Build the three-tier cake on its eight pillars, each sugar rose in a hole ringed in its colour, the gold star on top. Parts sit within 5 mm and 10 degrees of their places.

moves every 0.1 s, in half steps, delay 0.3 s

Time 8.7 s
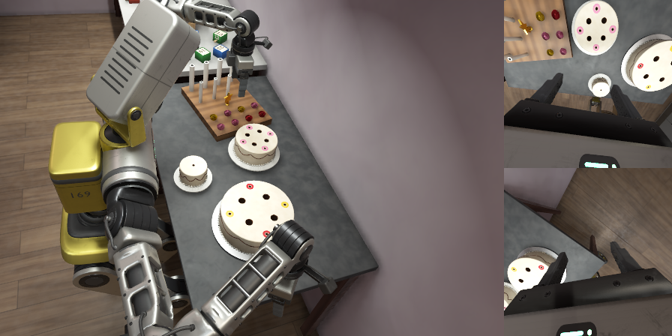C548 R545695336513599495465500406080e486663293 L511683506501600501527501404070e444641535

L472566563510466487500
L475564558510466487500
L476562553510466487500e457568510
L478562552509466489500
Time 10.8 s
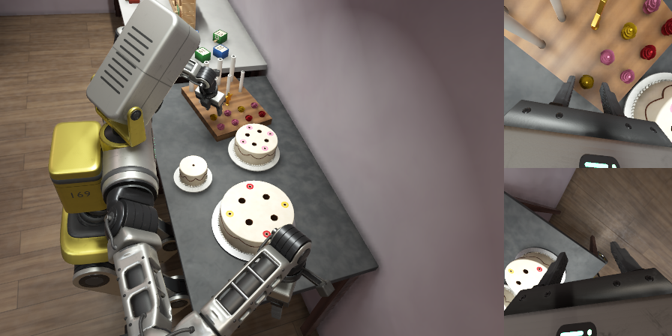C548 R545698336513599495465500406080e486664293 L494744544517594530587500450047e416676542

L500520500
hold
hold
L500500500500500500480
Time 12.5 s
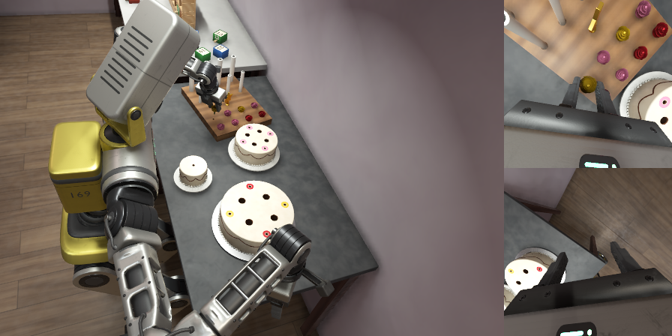C548 R545697336513599495465500406080e486664293 L496737541517594530587500450029e418673542

L560478401499526501500
L561480402500530500500
L558482402500534500500
L558482402499536499500
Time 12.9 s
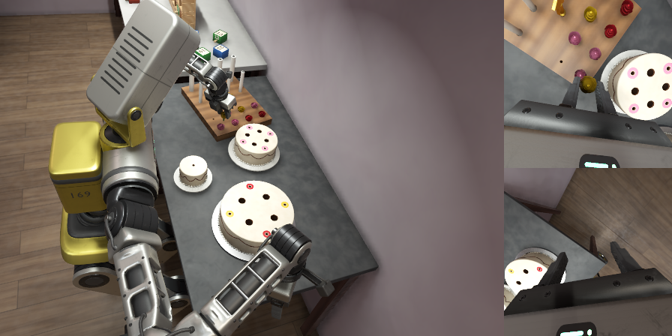C548 R545697336513599495465500406080e486664293 L507731522521594527579500439029e437667543

L558484402499538499500e587472469
L557486403500540500500
L557486406500540500500
L556486408500540500500
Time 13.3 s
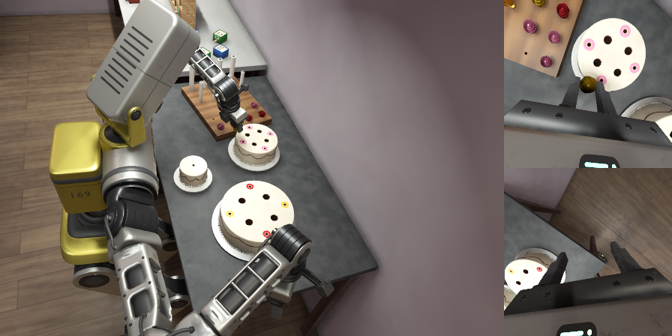C548 R545698336513599495465500406080e486664293 L520727501527594521562500421029e457661538

L556488408499540499500
L556490405499540499500e568486446
L557490401500538500500
L559492399500536500500
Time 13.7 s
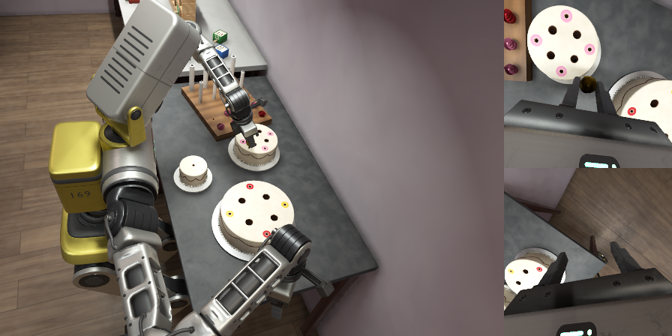C548 R545698336513599495465500406080e486664293 L532724481532594513536501407029e473658529

L559494399499534499500
L557498401499530499500
L557502401500526500500
L557512403500520500500
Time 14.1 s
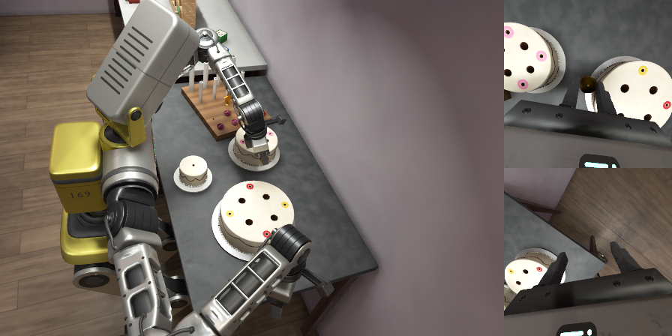C548 R545698336513599495465500406080e486664293 L546722457534594502506500400029e488657515

L551522412499514499500
L538530436499508499500
L523534464
L510524487
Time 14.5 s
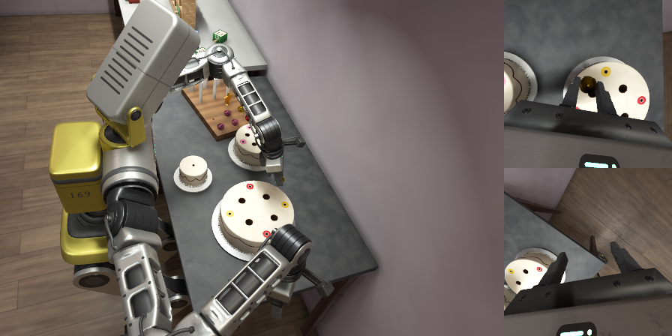C548 R545698336513599495465500406080e486664293 L556724439533594498492500400029e499660497

L503510497
hold
hold
L500506500
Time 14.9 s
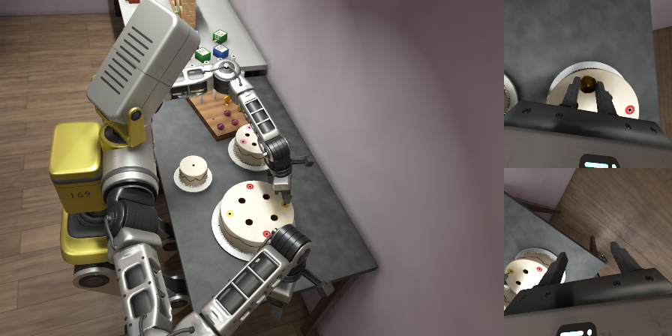C548 R545698336513599495465500406080e486664293 L560729431534594497489500401029e502664492

L501512501
L501520501
L499526501
L497530500
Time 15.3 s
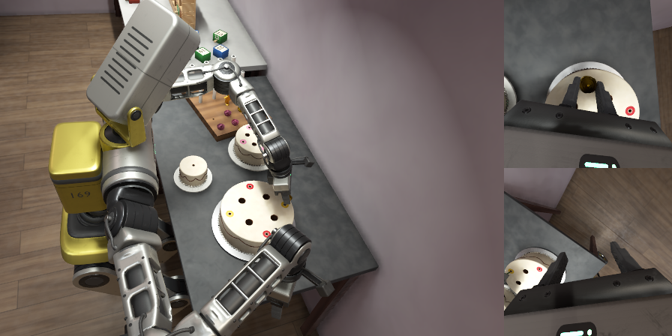C548 R545698336513599495465500406080e486664293 L561730431534594496489500401029e502664492

L500530500
L500522500
hold
hold
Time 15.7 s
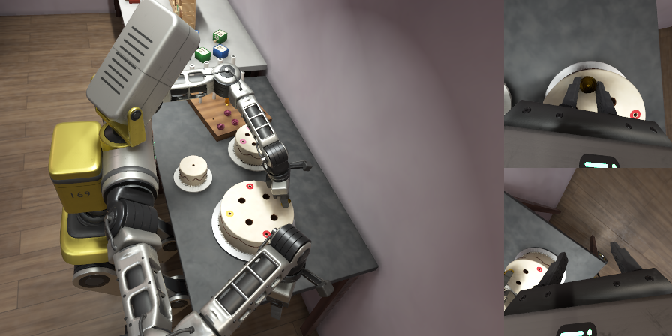C548 R545697336513599495465500406080e486664293 L561736431534594496490500401029e502667491

hold
L500502500500500500513
hold
hold
hold
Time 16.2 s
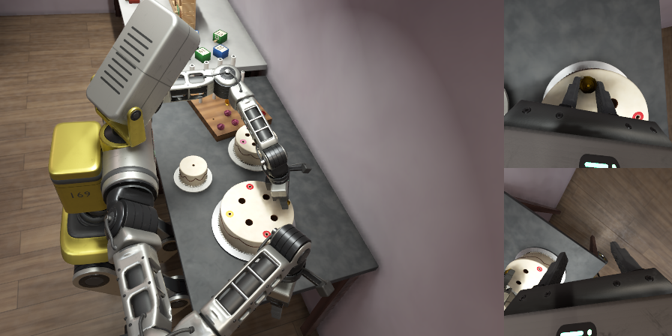C548 R545698336513599495465500406080e486664293 L560737431534594496490500401029e502668491

L500486500
L500466500
L498454507
L495454518
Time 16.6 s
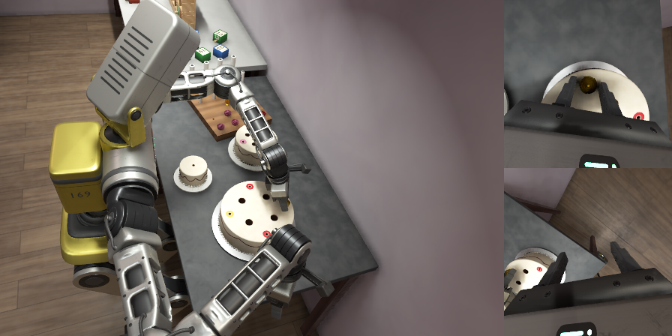C548 R545698336513599495465500406080e486664293 L560737431534594497490500401042e502667491

L491464542
L482478573500496500500e471476562
L477488594500492500504
R500500500 L474496606499490501500
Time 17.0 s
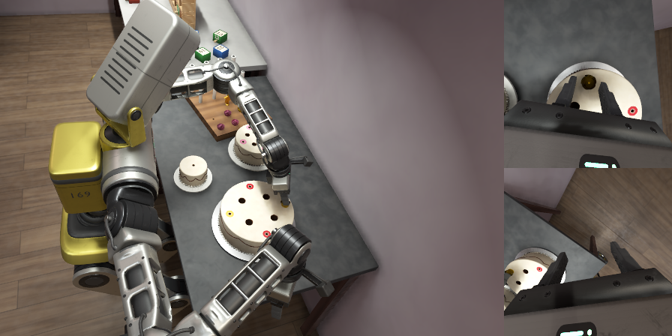C548 R545698336513599495465500406080e486664293 L560728434534594496489500401042e500663496

L474500608500488503500
L474502608501484501500
L472502607501482499500
L472504610500480500500
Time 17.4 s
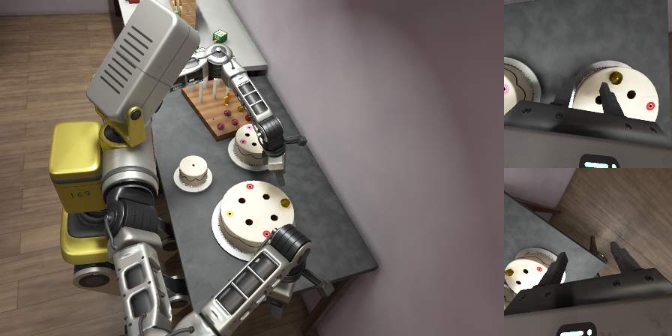C548 R545698336513599495465500406080e486664293 L555726454534594498495499400046e490660513

L472504610501478501500
L474506608501478501500
L472508607500478500500e437502544
L472510610500476500500
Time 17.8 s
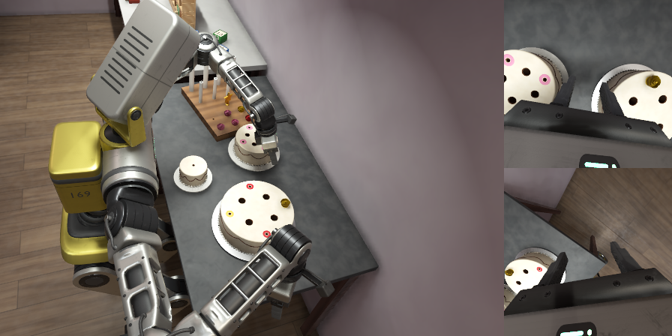C548 R545698336513599495465500406080e486664293 L548727480534594504511500401046e477661526

L473510607500476500500
L472512607501478501500
L472514607501480501500
L474516608500480500500
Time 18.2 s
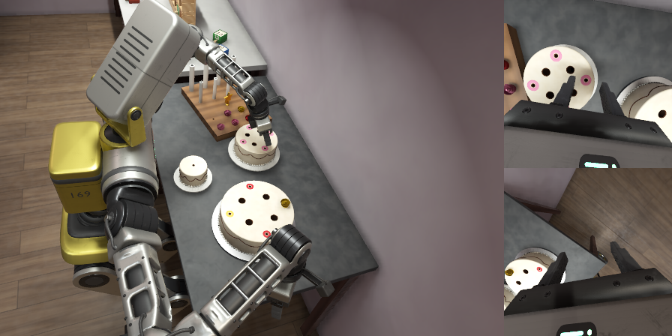C548 R545698336513599495465500406080e486664293 L543728501533594508526500403046e464663535

L472520607500482500500
L472522607500484500500e457510513
L473530601500488500500
L476536596501490499500
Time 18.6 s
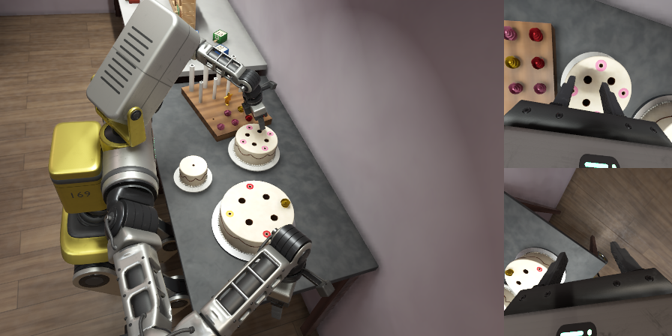C548 R545697336513599495465500406080e486664293 L536732526531594514541500409046e452666540

L479544576
L488544548501496501500
L495534524
hold
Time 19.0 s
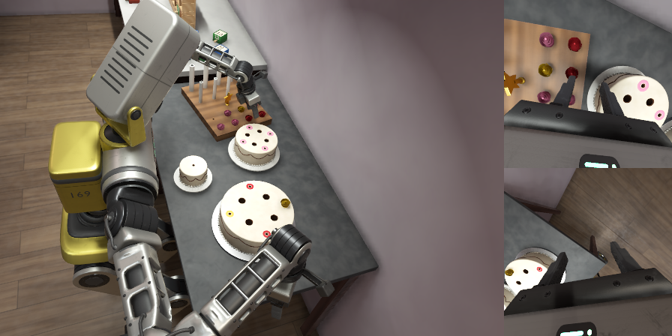C548 R545697336513599495465500406080e486664293 L532738544530594516547500412046e445669542

L500502500
hold
hold
L500516500
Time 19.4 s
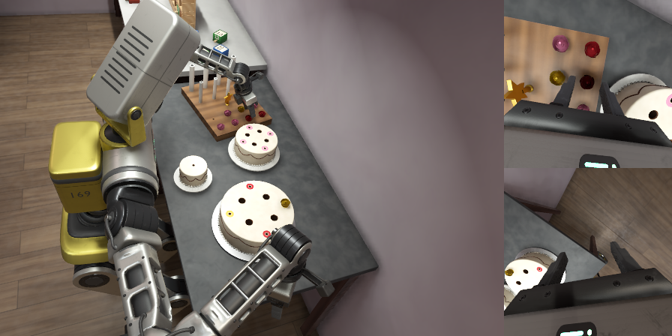C548 R545698336513599495465500406080e486664293 L530744549529594517548500412046e445671542

L500532500
L500540500
L500534500
L499522499
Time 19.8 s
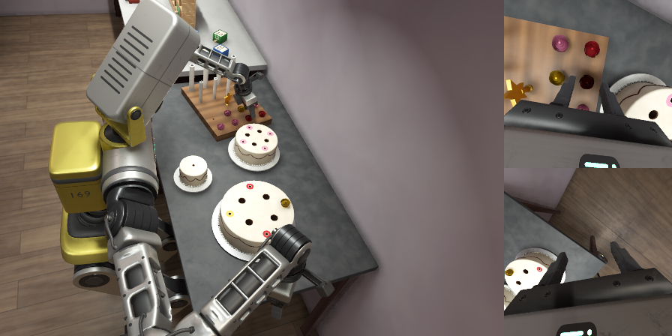C548 R545698336513599495465500406080e486664293 L530746549529594517548500412046e446672542

hold
hold
L500500500500500500481
hold
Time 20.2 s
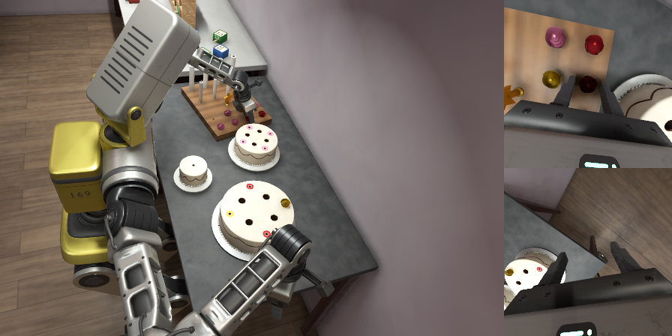C548 R545698336513599495465500406080e486664293 L530752549529594517548500412046e447673542

hold
hold
L500496500
L500476500
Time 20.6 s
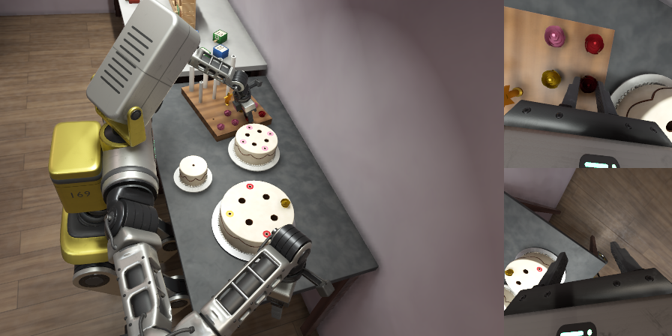C548 R545698336513599495465500406080e486664293 L530752549529594517548500412029e447673542

L500456500
L500442500
L500438497
L495438477500502500500
L488442453e477480502
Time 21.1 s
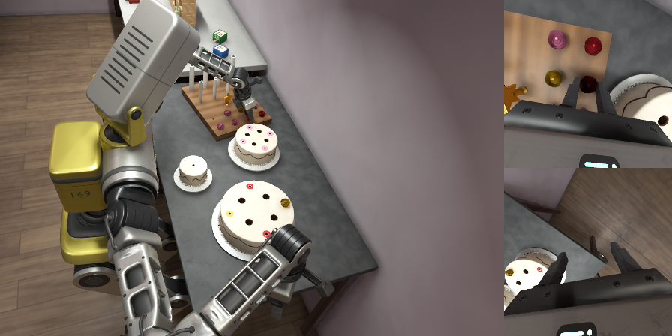C548 R545698336513599495465500406080e486664293 L530744549530594517548500412029e445671542

L482450426500504500500e484482501
L479460406500508500500e492486500
L481470396500512500500
L485476392500514500500
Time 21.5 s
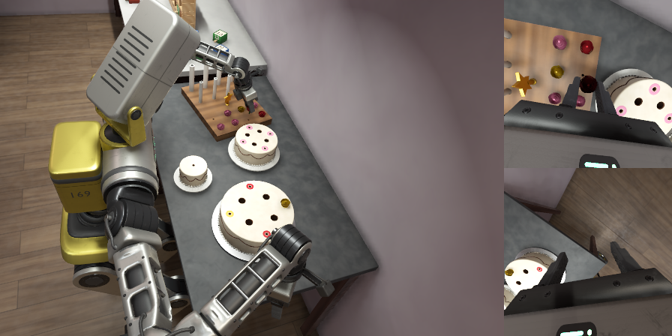C548 R545697336513599495465500406080e486663293 L529733542530594516547500412029e441668543

L488480389499518501500
L491482389499520501500
L495484388500522500500e543478490
L497486387500522500500
